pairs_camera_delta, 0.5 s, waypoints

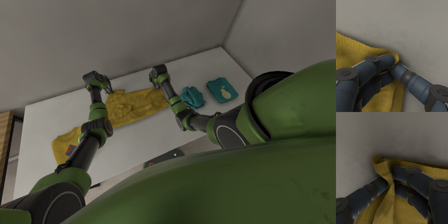R -94 -201 920, 2 45 89, 66 66 -35, 3, tips 0 -12 146, 12 7 147, -12 8 147. L -459 -167 902, 0 43 90, -11 -90 43, 0, tips 0 7 146, 12 -5 147, -12 -3 148. Base. Camera 764, 0 -43 -90

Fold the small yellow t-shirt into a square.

R: position x=+2 y=+2 z=+0 rotation rx=-0.1 ry=+0.0 rz=+0.0 grip=-3 thumb thumb_x=+0 thumb_y=+30 thumb_z=-16 index index_x=+0 index_y=-24 index_z=-12 middle middle_x=+0 middle_y=-24 middle_z=-12 | L: position x=+0 y=+1 z=+1 rotation rx=+0.0 ry=+0.0 rz=+0.0 thumb thumb_x=+0 thumb_y=-28 thumb_z=-17 index index_x=+0 index_y=+22 index_z=-12 middle middle_x=+0 middle_y=+23 middle_z=-13 | base forward=+0 left=+0 turn_left=+0.0
